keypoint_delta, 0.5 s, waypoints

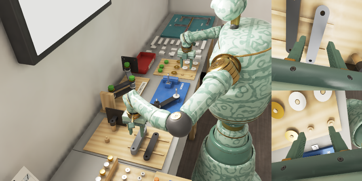R 264 951 1535, 0 100 -1, 89 -1 -45, 51. L -74 928 914, 0 100 0, -94 0 35, 48. Base. Camera 1018, -5 59 81, 100 8 0

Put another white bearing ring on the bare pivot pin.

R503511571497500493504500508 L500501500
